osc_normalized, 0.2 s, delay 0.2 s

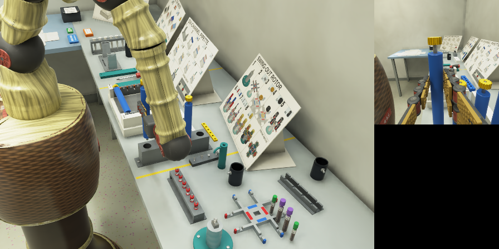R 369 -56 256, 0 99 -14, 100 0 1, 26. Base. Camera 121 -1006 886, 31 75 -59, 93 -36 3

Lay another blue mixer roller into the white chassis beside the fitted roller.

[0.065, 0.133, 0.194, -0.148, 0.059, 0.067, 0.75, 0.000, 0.000, 0.000]
